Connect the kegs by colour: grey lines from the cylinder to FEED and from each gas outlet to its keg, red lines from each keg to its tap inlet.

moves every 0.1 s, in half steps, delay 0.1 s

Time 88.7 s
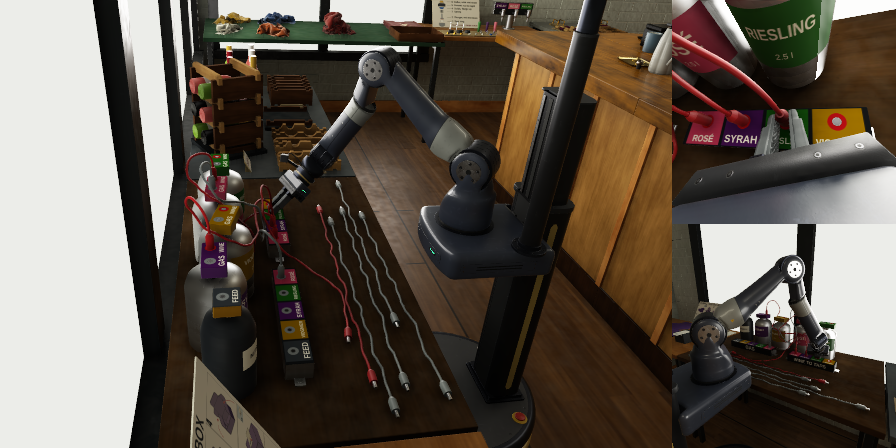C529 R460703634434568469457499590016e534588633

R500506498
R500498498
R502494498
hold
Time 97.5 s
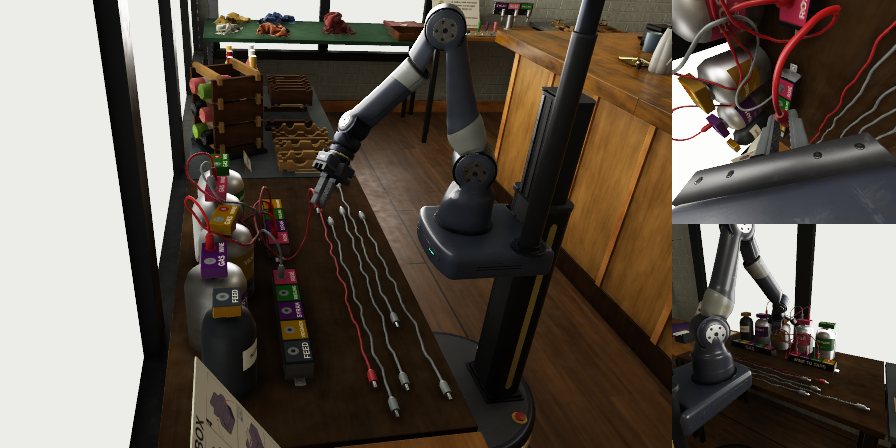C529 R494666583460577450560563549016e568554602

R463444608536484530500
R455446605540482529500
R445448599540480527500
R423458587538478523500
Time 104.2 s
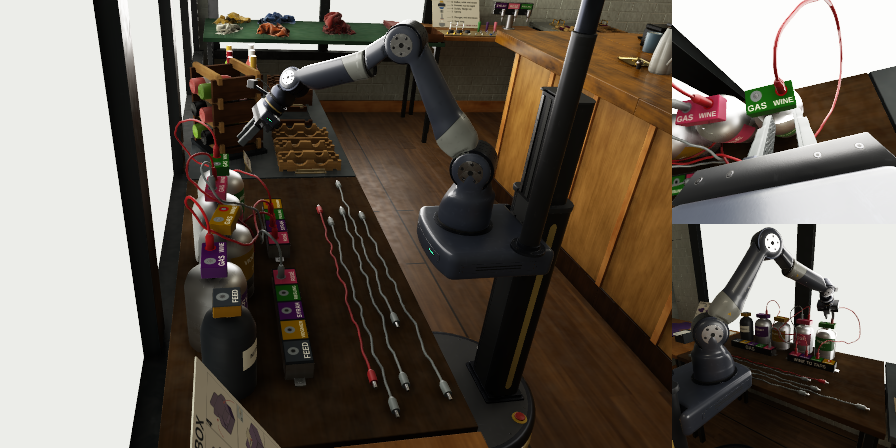C529 R441648637435575489476494597028e548567616

R628500522520482484500
R630502522522480484500
R630504522524480482500
R616512520526478480500
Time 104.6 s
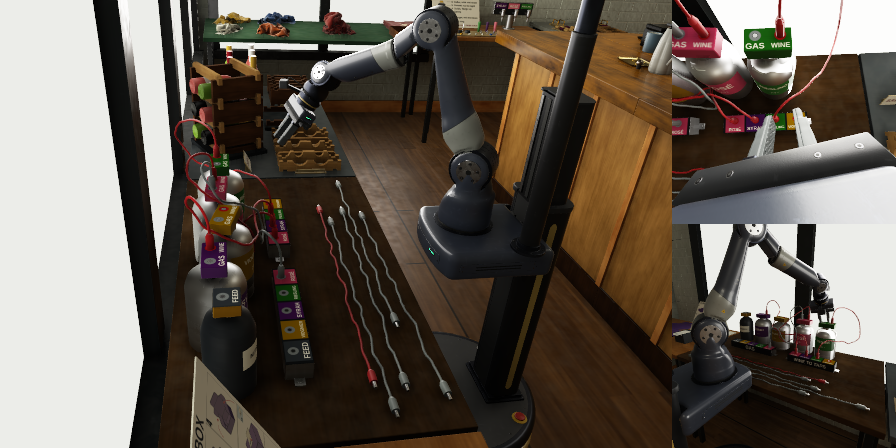C529 R468648642445583493462482591028e565557614

R580528513530472476500
R548542507534470474500
R530548504538468473500
R524548504538468473500
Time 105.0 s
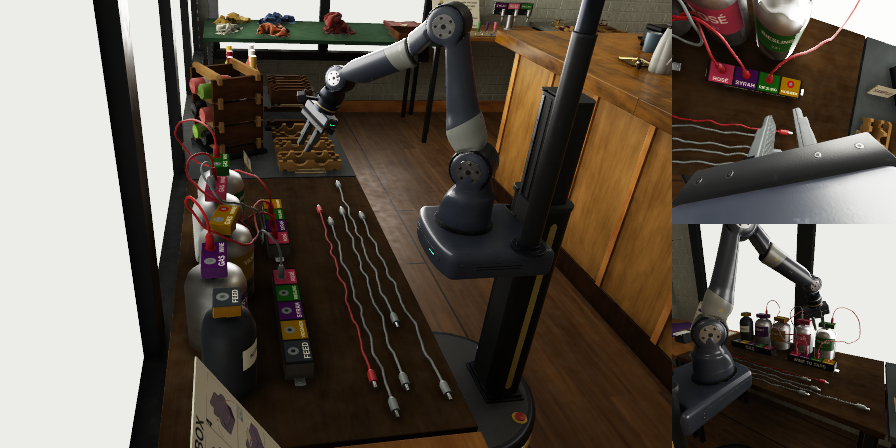C529 R484654645460592505440470575028e572554611

R522548504536470474500
R524548502536468474500
R522548502536468474500
R522550504536470474500
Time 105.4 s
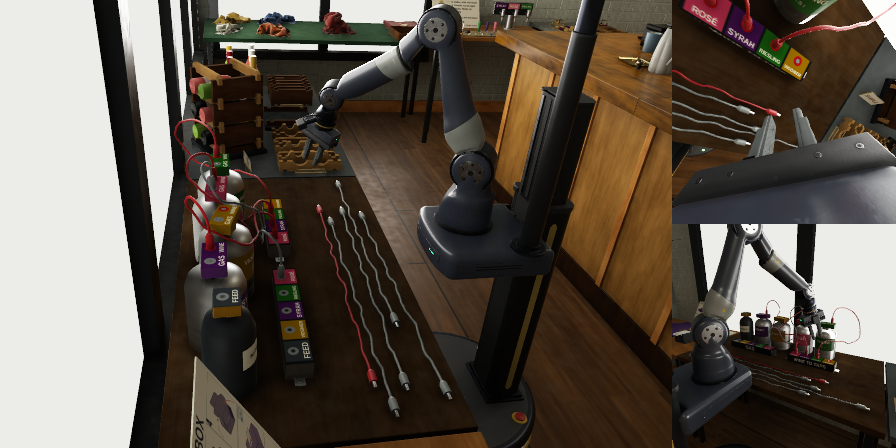C529 R489665645475594523419467548028e566556609

R524556504536470474500
R526562504536468474500
R526566504536468476500
R526566504536470476500
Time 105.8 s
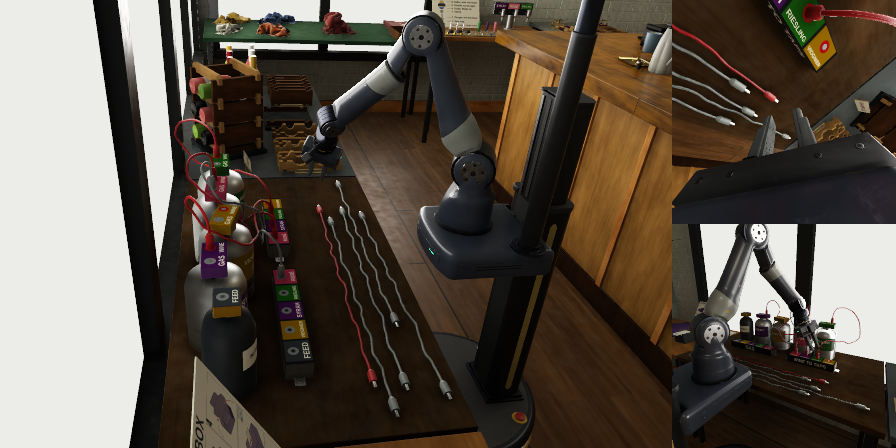C529 R495680646486587546404476515028e554561607

R524566504536470476500
R520564506534470476500
R516566512530472478500
R510562518524478484500
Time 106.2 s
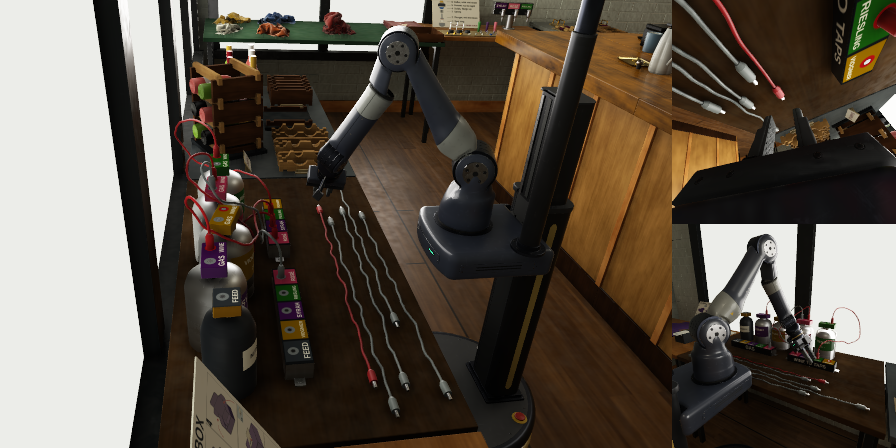C529 R499693647489577563401491492028e542569605

R504550520516486490500
R500534516508492494500
R500516508504496498500
R502502502
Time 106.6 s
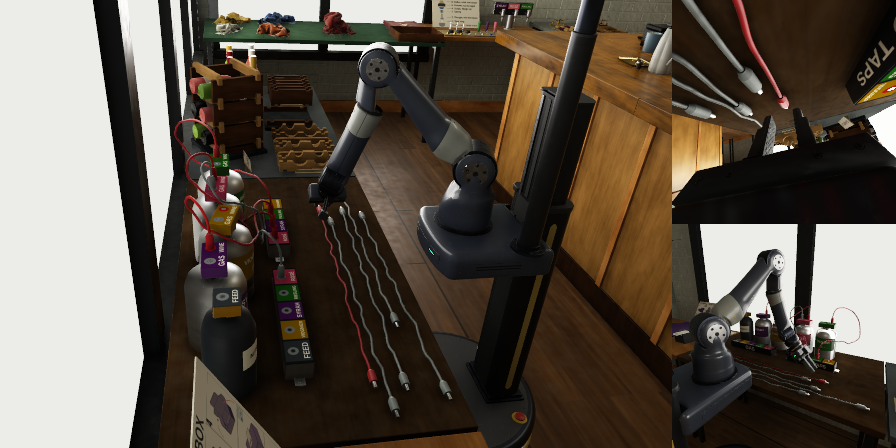C529 R500704651488571570402500482028e531580606

hold
hold
R500510516498500500497
R498524534
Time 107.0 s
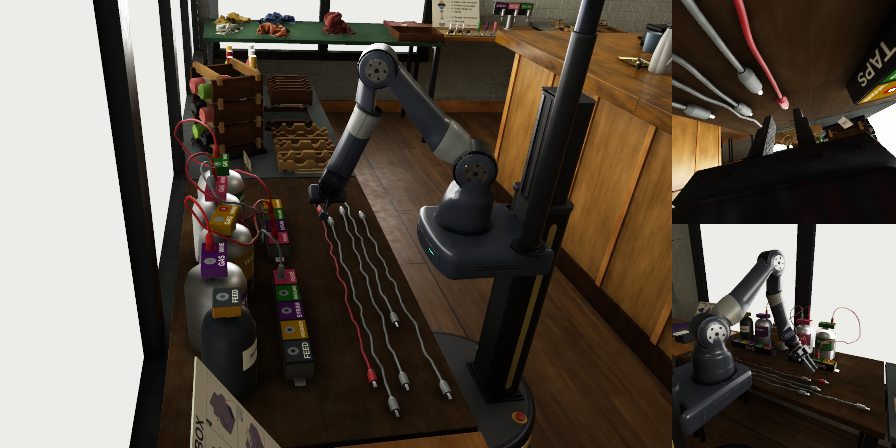C529 R500704651487570570402500482028e531580606

R493536544
R491540544
R496536536
R498528522
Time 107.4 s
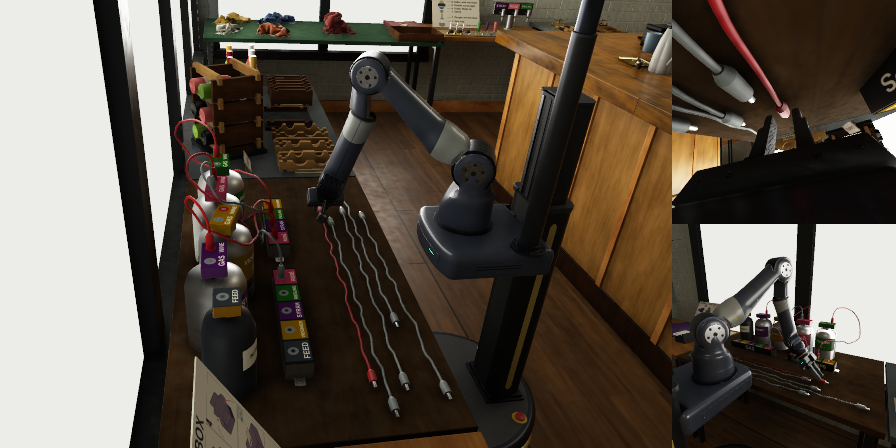C529 R498712660487571569402500482025e527587613

R498518510
R500510504
hold
R502502500500502500475
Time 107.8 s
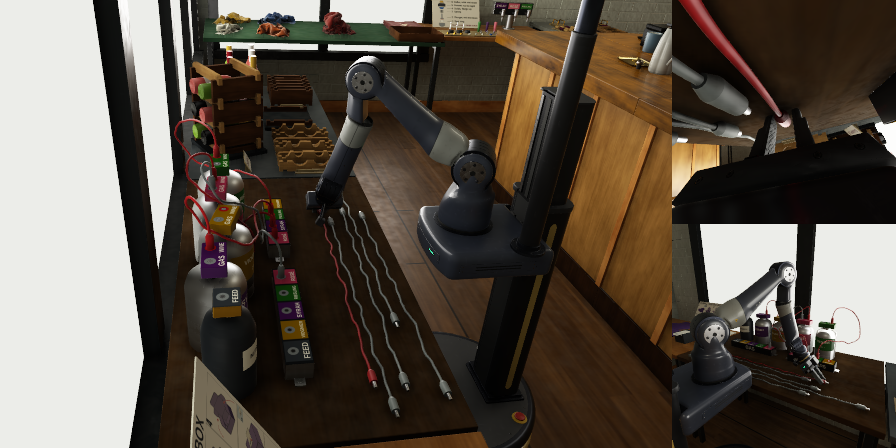C529 R498715662487571569402500482025e525591616

hold
hold
hold
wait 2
R502476498498504502500
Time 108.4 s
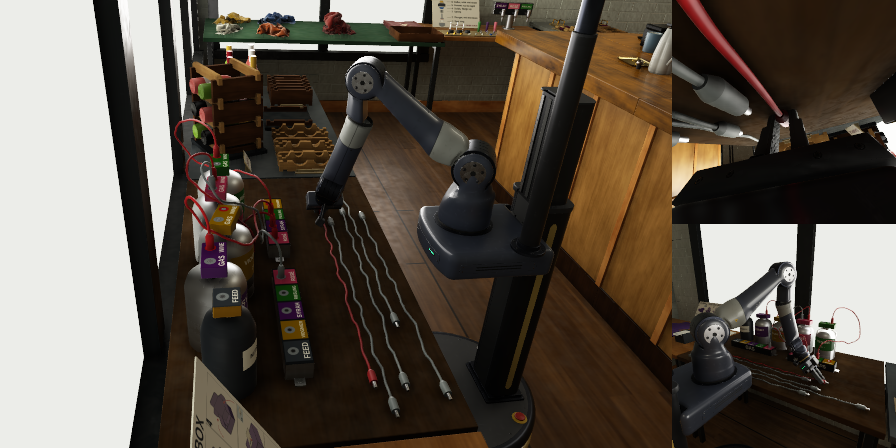C529 R498715662488571570401500483016e525591616

R500450496496512504500
R496438492490522508500
R488440490484532512500
R478446492478536514500
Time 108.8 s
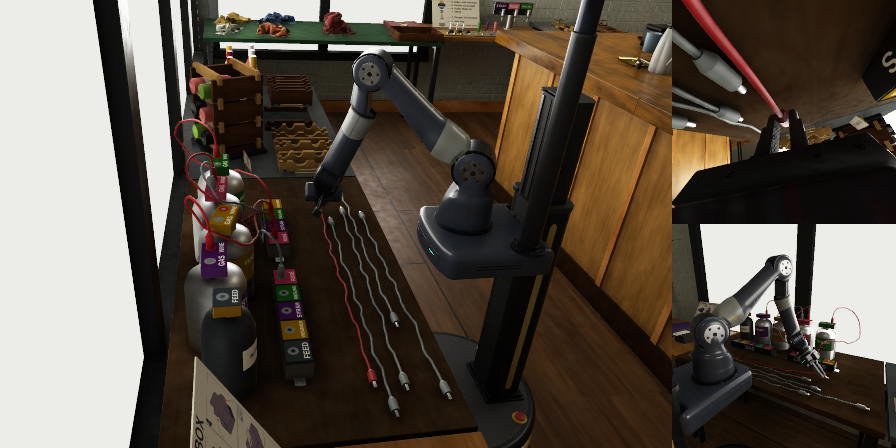C529 R497707661492573568400496492016e530584614

R470454494472538516500
R470460496470538520500
R470458494468536522500
R472460494464532524500
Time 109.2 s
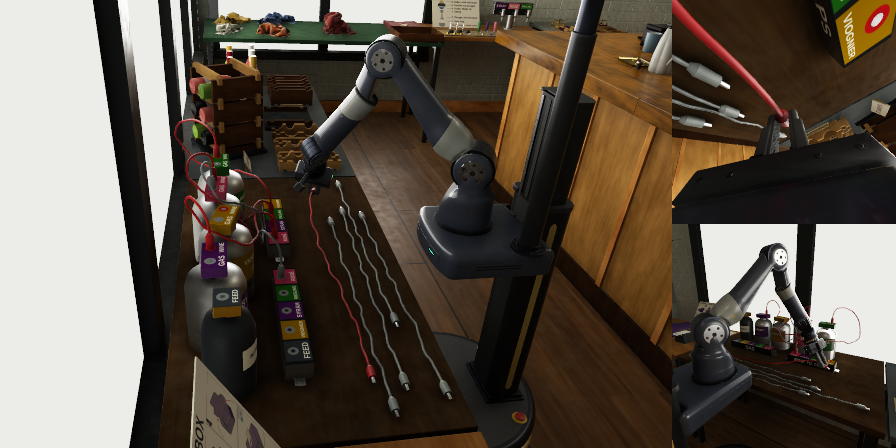C529 R490695660499586551405484525016e539574616

R472462494462530523500
R472462494462528523500
R470466492462526525500
R470476492460526525500
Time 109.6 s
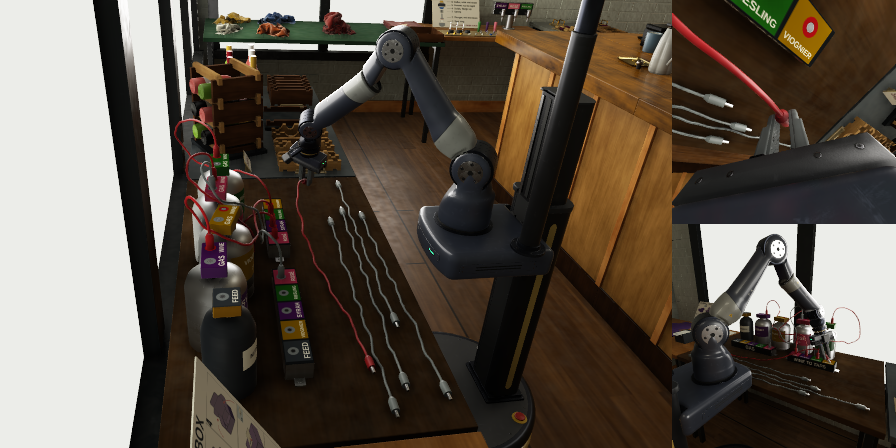C529 R484688659493595529415479548016e544571619

R468488494460524525500
R468496492460522525500
R466500492460522527500
R466502492458522527500
